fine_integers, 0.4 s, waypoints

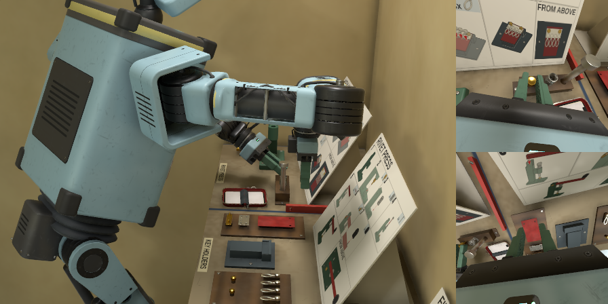R 369 -280 141, 1 0 -100, -60 -80 0, 30. L 493 -28 57, 49 -67 -56, -80 -60 0, 16. Base. Camera -609 -1431 781, 51 78 -35, 84 -54 1
36942,-28025,14090,-29789,9952,-91,3001,49289,-2822,5716,21903,-10989,11630,1633,0,0,0

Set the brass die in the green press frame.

36940,-28017,14096,-29789,9952,-93,3001,52397,10961,7035,23109,-9450,12264,0,2,-1,0
